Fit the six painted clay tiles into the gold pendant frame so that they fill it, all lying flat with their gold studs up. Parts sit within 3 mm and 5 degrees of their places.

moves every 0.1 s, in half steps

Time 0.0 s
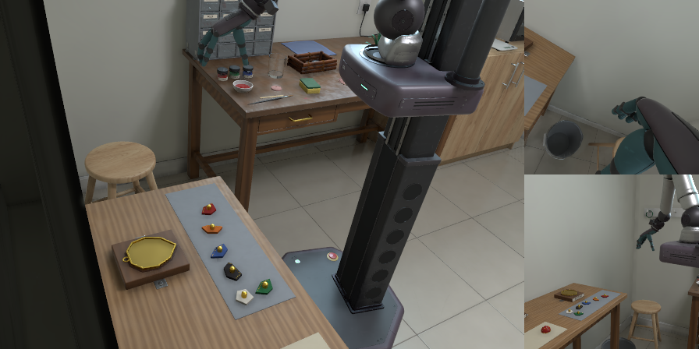C535 R486611538500600500404500472096t515488623i521606624m504606625r487607622l472604602e550485522

R502500501
Rm500498500
Ri498500500m500481499r500489501l500498501
R503498500i496500500m500456485r500458494l502476507
Ri495500500m502445462r502437467l506446496
Rm502459456r503450448l507439468
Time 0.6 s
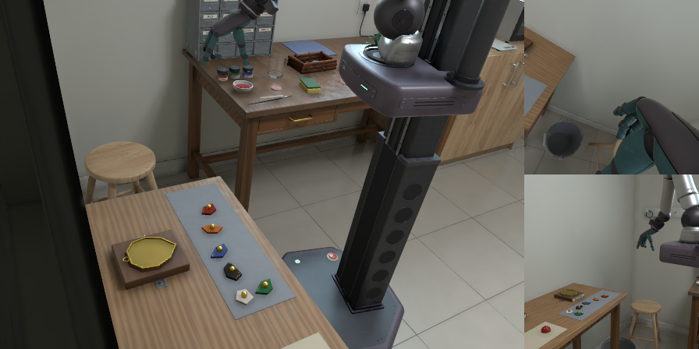C535 R486611538500600500404500472080t515488623i517606624m504561609r488562613l474576609e550485522

Ri498500500m502483469l505462455
Rl501489465
Rm500499494l500500486
Rt500501500i500499500m500500496r500501495l500501494
R503496497500502500500t500512501i500489501
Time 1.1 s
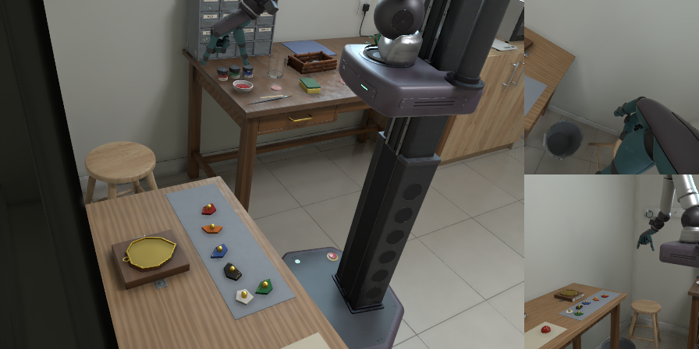C535 R486611538500600500404500472071t515488623i515605624m506543576r490540569l478538562e550485522

R502488491500506500500t500514501i500488501
R503474471500520500500t500513499i500485495r500500499
R503456447500536500500t500511493i500486488
R503444419500552500500t500513485i500487484
R502442398500566500500t501510485i501490488
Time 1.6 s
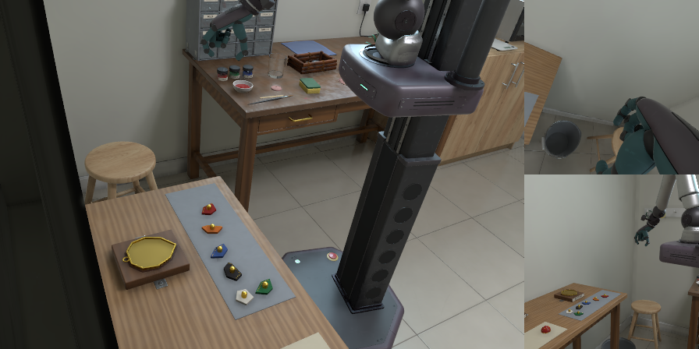C535 R486604528500600500400500494033t516513614i516579611m506544575r490540566l478539560e559481518

R504454386500574500500t501511489i501490494
R505472382500578500500t501511495i501490498
R505486382500578500500t501509498i501490500
R504494383502578501500t501510499i501495500
R504498383502578501500t500504500i500499500
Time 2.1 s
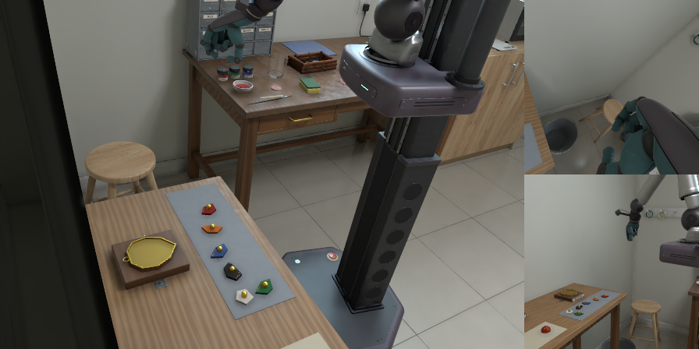C535 R486599505500600499410500545014t517526606i517566608m506544574r490540566l478539560e567479510

R504500383501578498500t500499499i501496498m500500499r500500499l500500499
R504500383501578498500t500499500i500498500m501500500r500499500
R504500383500578497500t500501500m501500500
R506500385500578500500t501503501m500500501
R506500387500576500500t500503499i500496499m499500500r500501499
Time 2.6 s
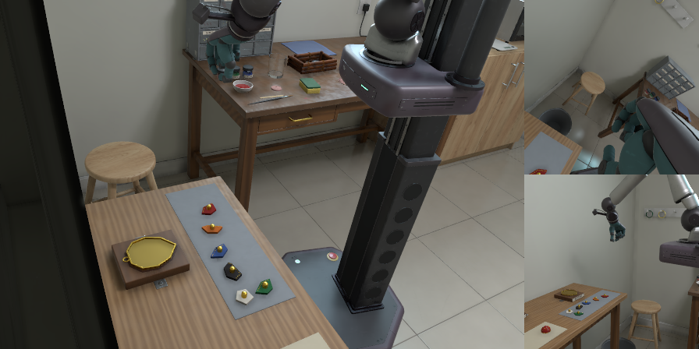C535 R486599476500600500455500589010t517528607i518564608m507543574r490540566l478539559e556487494

R507500404500566500500t501508497i502491496m499500497r500500497l501501498
R505500426498550499500t500502499i500498499m500500499r500501500l501500500
R503500456498532499500t500499501i499503501m500500501r500500501
R501498480498518499500
R501498496l500500501
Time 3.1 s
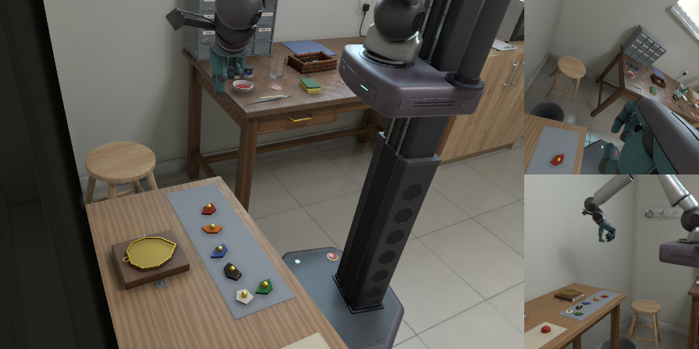C535 R487599463500600500485500599008t518530606i518563607m506543574r490540566l479539559e549495482

R502498501500502500500
hold
hold
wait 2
R500498506
R502498507
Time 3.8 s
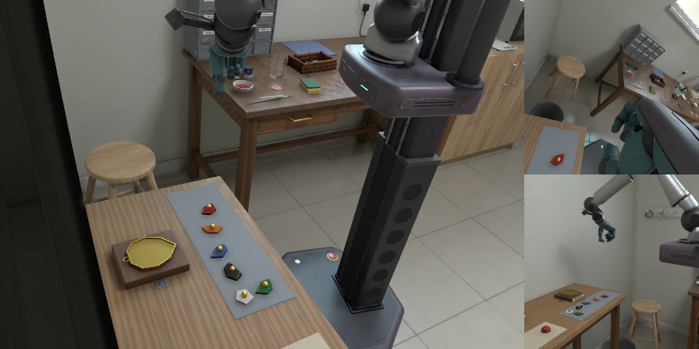C535 R487599463500600500485500599008t518530606i518563607m506543574r490540566l479539560e549495482

hold
hold
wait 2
R502502501
R502510501e501514496
R503522503e503524497
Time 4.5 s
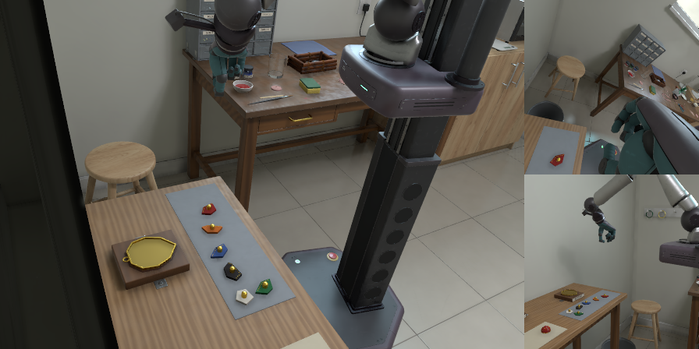C535 R487600463500600500485500599008t518530606i518563607m506543574r490540566l479539560e549495482

R502532504e503536497
R502540504e501544498
R500550503e498552499
R500558503e497558497
R500564503e495560496
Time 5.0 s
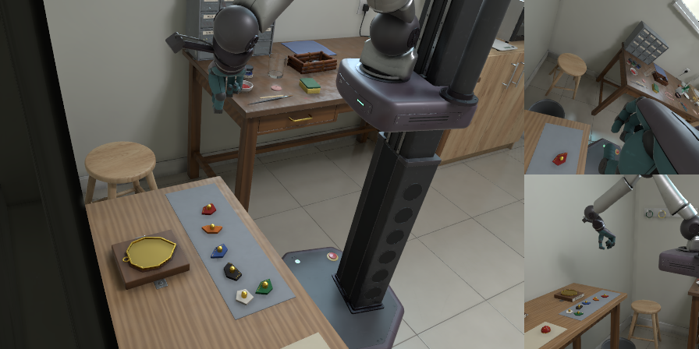C535 R487611463500600500485500599008t518530606i518563607m506543574r490540566l479539560e549505482

R502562504e495558496
R503556503e497554497
R503548503e500550500
R502548501e500550500
R500546503e500550500
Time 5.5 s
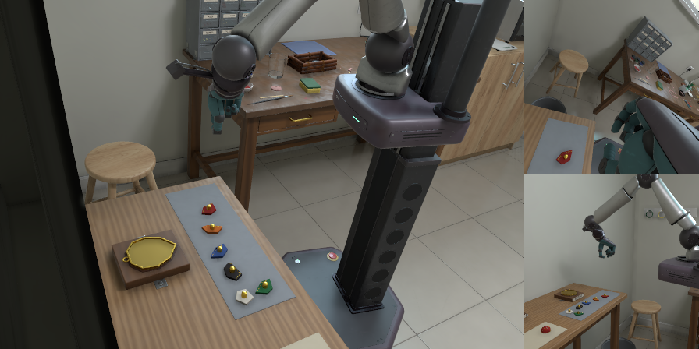C535 R487623463500600500485500599008t518530606i518563607m506543574r490540566l479539560e549516481

R500550503e498552499
R502548504e500552500
R503552503e500554500
R503550503e500554500
R502552501e498554499
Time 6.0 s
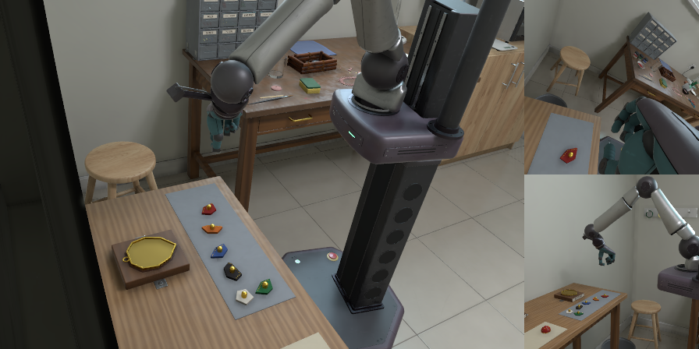C535 R487634463500600500485500599008t518530606i518563607m506543574r490540566l479539560e549528481

R500550503e498552499
R500548503e498552499
R500546503e500552500
R502548501e500552500
R503548503e500552500
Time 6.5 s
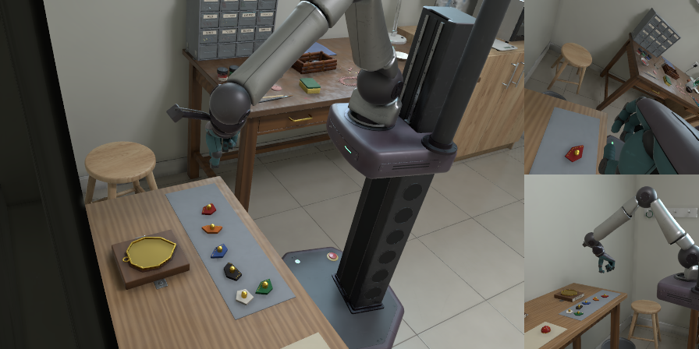C535 R487645463500600500485500599008t518530606i518563607m506543574r490540566l479539560e549539481

R503552503e498552499
R502548504e500552500
R500552503e498554499
R500550503e498554499
R502550501e498554499
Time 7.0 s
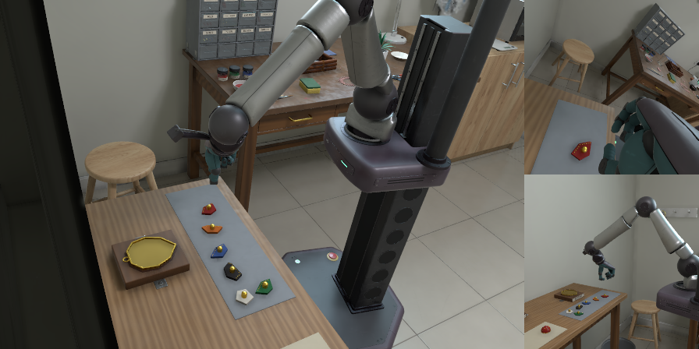C535 R487655463500600500485500599008t518530606i518563607m506543574r490540566l479539560e549550481

R502552501e498554499
R502552501e498554499
R500550503e498554499
R500548503e500552500
R502548504e500552500
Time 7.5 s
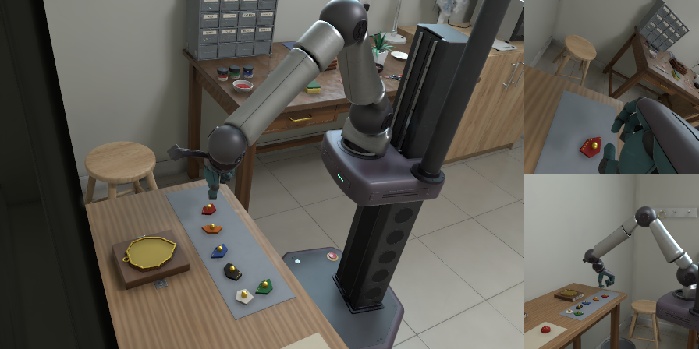C535 R487666463500600500485500599008t518530606i518563607m506543574r490540566l479539560e549561481

R503544503e502550501
R502536501e503546503
R502526501e503536503
R502516501
hold
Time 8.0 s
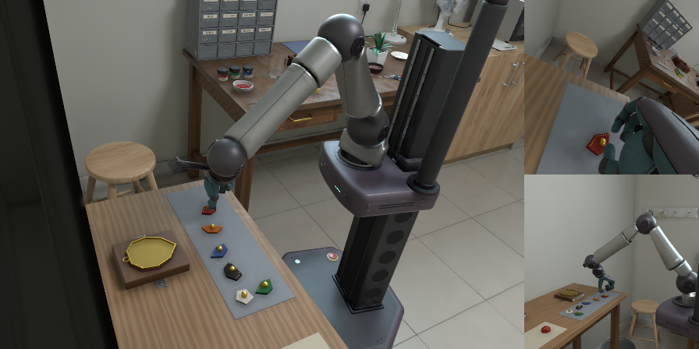C535 R487674463500600500485500599008t518530606i518563607m506543574r490540566l479539560e549570482

hold
hold
R500502503
R499506502
R497514503
R499520502
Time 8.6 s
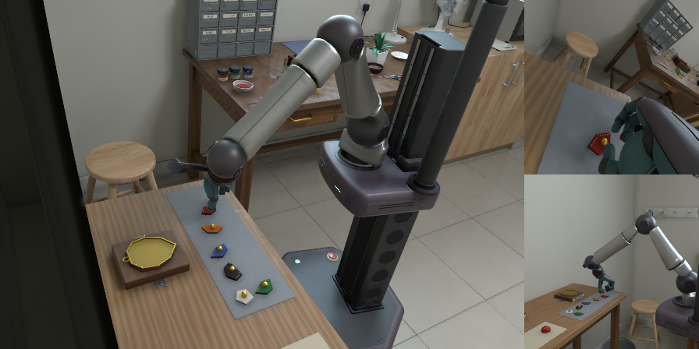C535 R487675463500600500485500599008t518530606i518563607m506543574r490540566l479539560e549571481

R499526502
R499526502t500505500i501496500
R500522503
R500514503i500495500
R502506501t500502500i500495500
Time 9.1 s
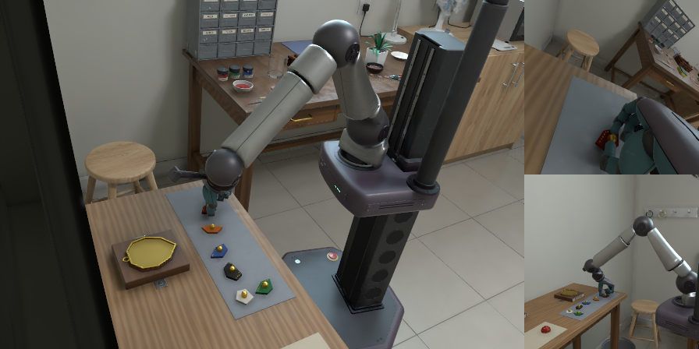C535 R486680463500600500485500599003t518534606i519560608m506543574r490540566l479539560e547573480

R502502501t500497500
Rt500499499i500499499
Rt500502498i500498499m500500497r500500497l500500498
hold
R502500501i500497499m500500497r500500497l501500497
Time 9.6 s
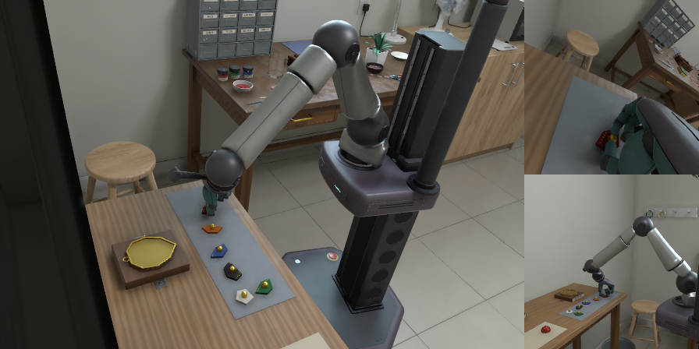C535 R486680463500600500485500599001t517534605i518558607m506543572r490540564l479539558e547573480

R502494501t500503499m500500497r500500497
R501486498500498500500m500500497r500500497l501501497
R496468492500490500500i501496499m500500497r500500497
R490452481500478500500m500500497r500500497l500500498
R477448459500454500500m500500497r500501498l500500498
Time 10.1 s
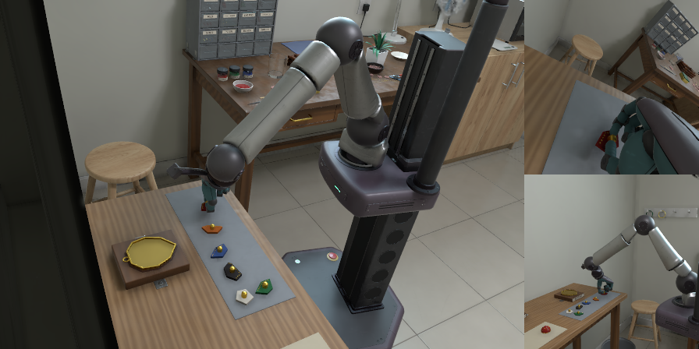C535 R485675461500600500477500597001t517534606i519557608m506544567r491540559l479540554e548571480

R466454438500432500500
R456470419500412500500m500501498r499501499l500501499
R451484409500402500500
R449494405499398502500
R448498404499396502500t501503499r500501499l500501499e483504511
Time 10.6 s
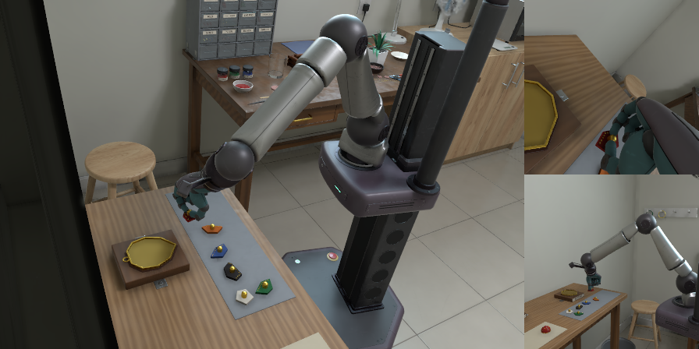C535 R475670443500600501422500562001t517534606i519557608m506545565r490541558l479541553e550570481

R448500404499396502500
R448500404499396502500
R448500404499396502500
R448498404497396500500
R451498409497400500500
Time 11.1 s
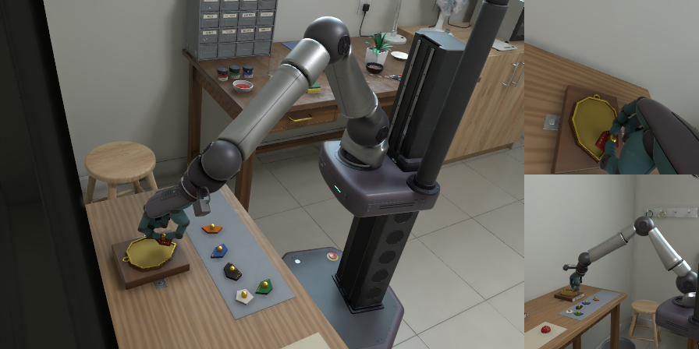C535 R465670424500600501400500498001t518534606i519557608m506545565r490542557l478541552e542573485

R453498419496408502500
R463500438496430502500
R474500460496452502500
R487504478
R494504492499490502500
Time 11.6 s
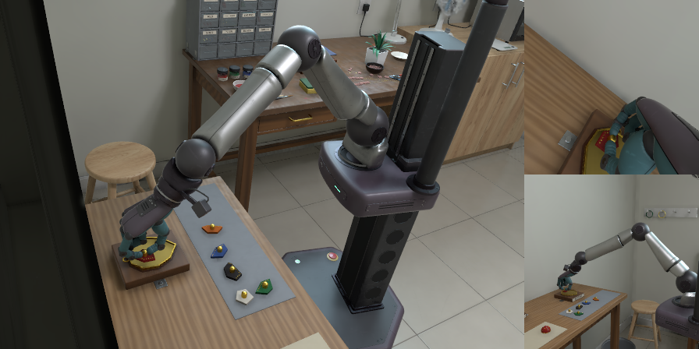C535 R458670411500600500413500451001t518534606i519557608m506545565r490542557l478541552e529581491

hold
hold
hold
R503502503498500499500
R503506503
R503510503
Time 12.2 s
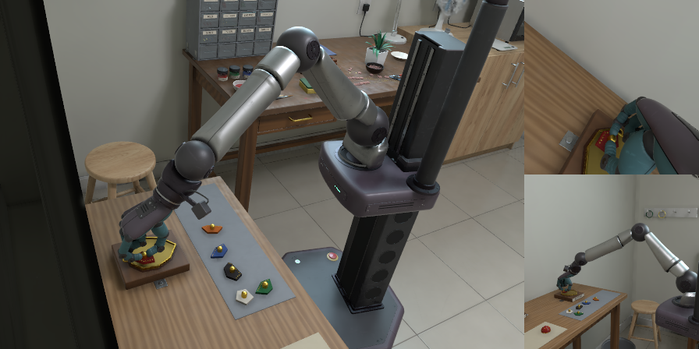C535 R458672410500600500414500450001t518534606i519557608m506545565r490542557l478541552e529581491

R503510503
R502508501
R502506501
R500504500
hold
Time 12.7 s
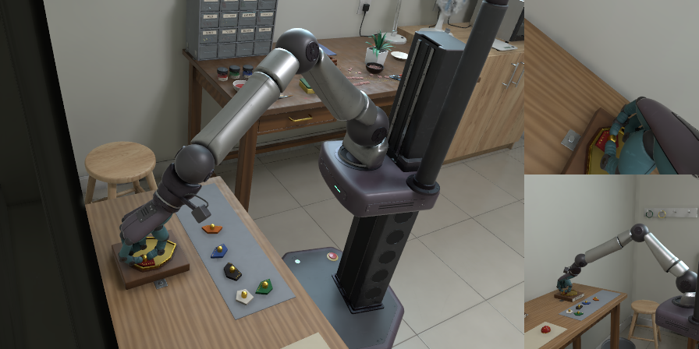C535 R458674410500600500414500450001t518534606i519557608m506545565r490542557l478541552e528582490

R500500500
R502502501
R502502501
hold
hold
R502500501t500501500i500498499
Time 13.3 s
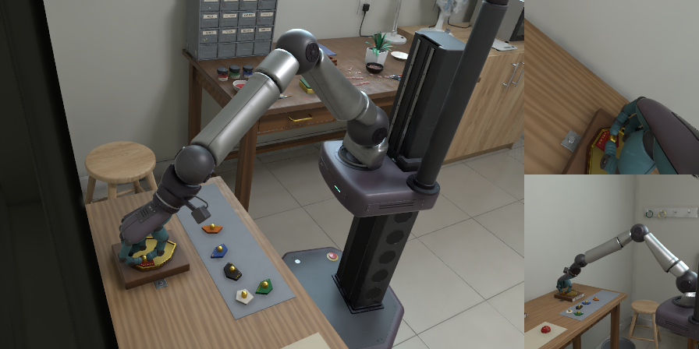C535 R457674410499600500414499450001t518534606i519557607m506545565r490542557l478541552e528582490

Rt500501500i500499500
R502498501t500498500i500502500
Rt500496500i500505500
R502494501t500495501
R502486501t500497500e496500507
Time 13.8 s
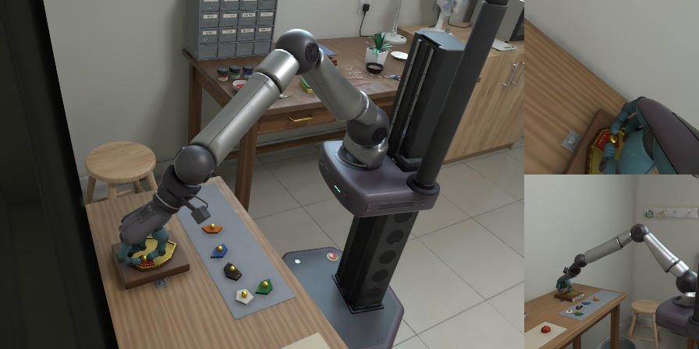C535 R457674410500600500414500450007t518530606i519561607m506545565r490542557l478541552e528582490

R502474504t500498500
R503468503500502500500t500501499i499502500m500499504r500499502l500499502
R513472503500504500500t500501500m500500506r500499504l500500503
R530482499500510500500m500500506l500499503
R559490498500518500500m500500505
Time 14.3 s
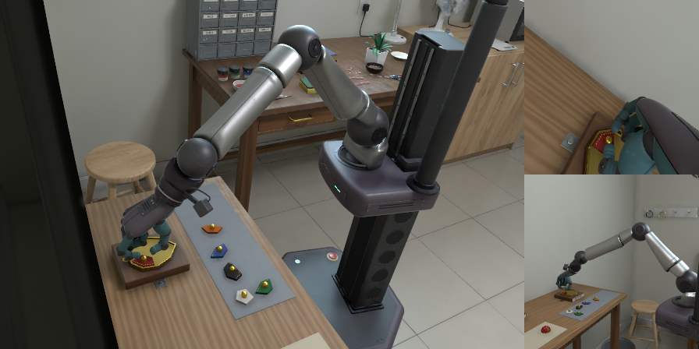C535 R459669410500600500412500452009t518530606i518564607m506544570r490541561l478541555e530580491

R589494494500526500500m500499504r500500502l501498503
R616498493500532500500m500500502r500500502l501498503
R629498493500536500500m500500501r500500502l501499504e590456461
R633498494500540500500m500500501r500500502l500500502e586464466
R633498494500540500500r500500502
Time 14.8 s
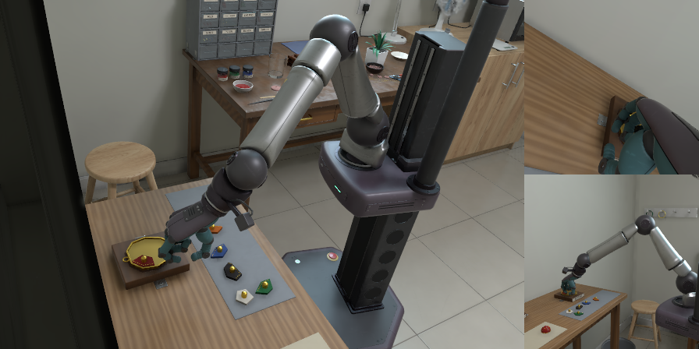C535 R480669408500600500405500470009t518530606i518564607m506543573r490541563l479538559e548570483

R634498493500540500500r500500502
R634498490500540500500
R633502491501538498500
R624508492501536498500
R603522495501530498500
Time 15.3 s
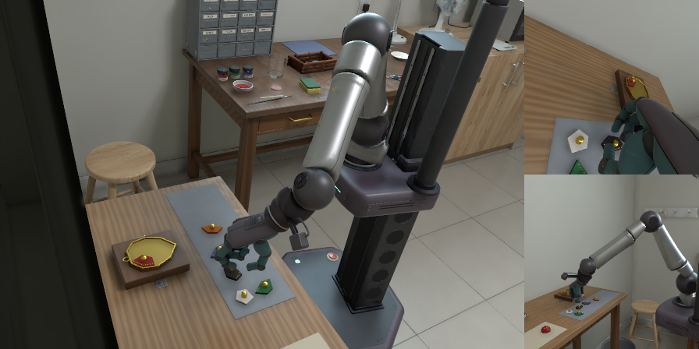C535 R511669406500600500400500502009t518530606i518564607m506543574r490541566l478539559e563567477

R578534498501524498500
R545536499
R523528501
R507514501500502500500
hold
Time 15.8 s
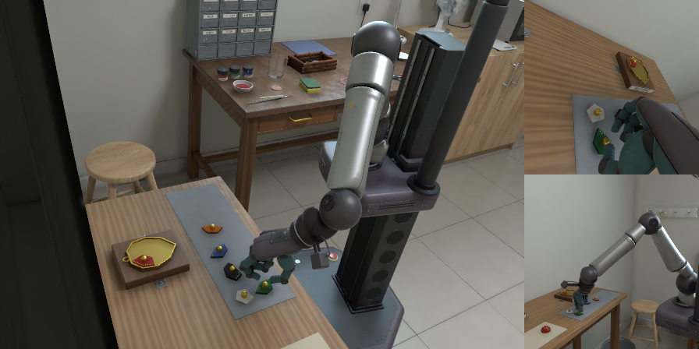C535 R521676405500600500401500513009t518530606i518564607m506543574r490541566l478539559e566569472

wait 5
R502496501
hold
hold
hold
R502506501
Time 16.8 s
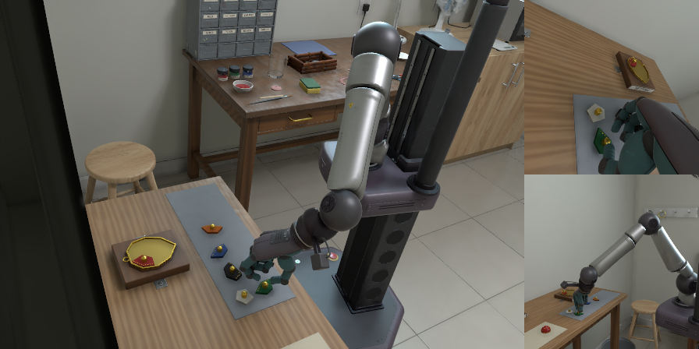C535 R521676405500600500401500513009t518530606i518564607m506543574r490541566l478539559e566569472

R502514504
R502520504
R502520504t499505500i500495500
R500516503
R500510503t500504500
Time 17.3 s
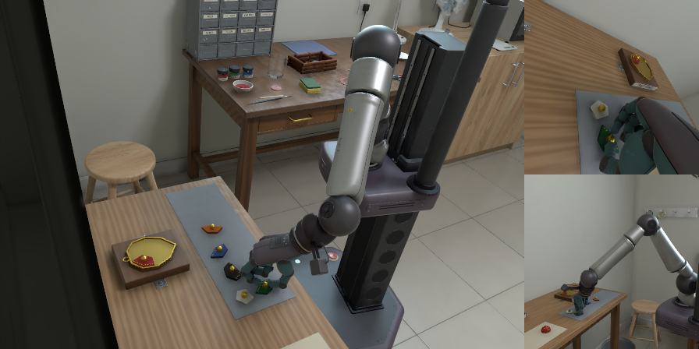C535 R521679405500600500401500513003t517533606i518561608m506543574r490541566l478539559e566570470

Ri500495500
Rt500497500
R502500501t500498499i500499499
Rt500502498i500499498m500500497r500500498l501501498
Rt501504498r500500497
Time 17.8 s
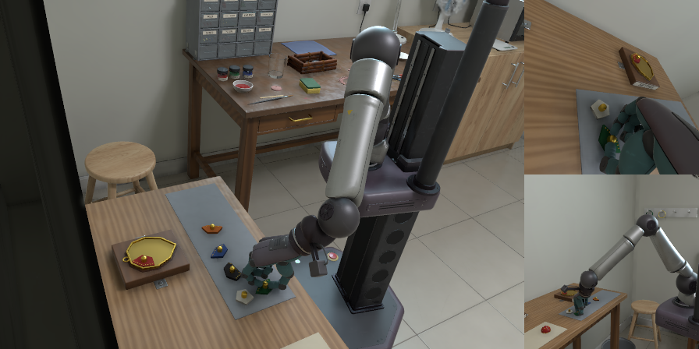C535 R521680405500600500401500513003t517532606i518558607m506543574r490541566l478539559e565571469

Ri501497499m500500497l501500497
R500492503t500502500m500500497r500500497l500500498
R500482503m500500497r500500497l500500498
R489464504500496500500i500496499m500500497l500500498
R474450507500490500500t500503499m500500497r500500497l500501498
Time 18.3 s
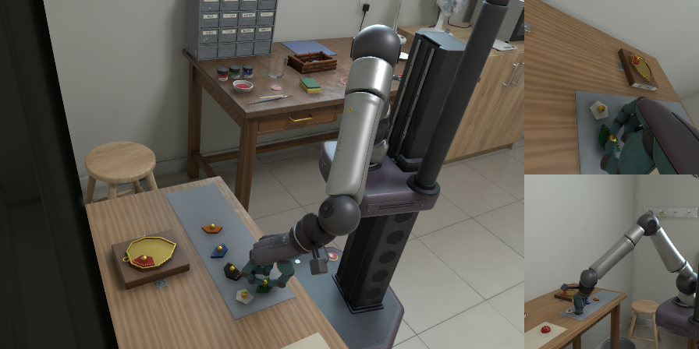C535 R521678405500600500401500512001t517534606i519557607m506543568r490541561l479539555e566570471

R443442512500480500500m500500497l500501498e478478544
R416446516498470499500
R391460521497462500500i501496498m500501498r500501499l500501499
R379478523499456502500
R373490524499454502500
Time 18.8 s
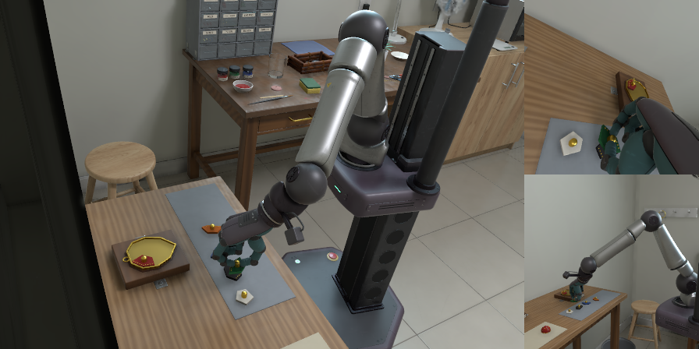C535 R503668408500600500400500490001t517534606i519557608m506544565r490541558l478541553e559566481

R373496524499454502500r499501499
R371496522499454502500
R373498524499454502500
R371498522499454502500
R373498524499454502500e387554567
